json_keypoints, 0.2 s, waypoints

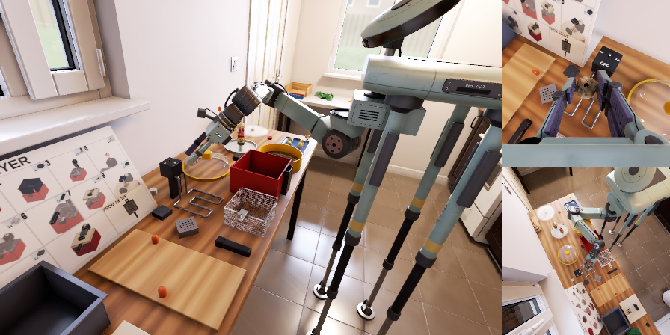R 661 328 188, 58 33 -74, 49 -87 -1, 36. Base. Camera 248 925 546, 29 -83 -48, -93 -37 7
{"arm": {"points": [591.5, 288.4, 277.8, 647.3, 352.9, 188.7, 674.8, 303.7, 188.1]}, "base": [0.0, 0.0, 0.000]}

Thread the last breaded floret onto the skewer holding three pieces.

{"arm": {"points": [593.8, 229.7, 282.9, 653.5, 289.7, 193.5, 677.3, 240.1, 193.1]}, "base": [0.1, 0.0, 0.000]}
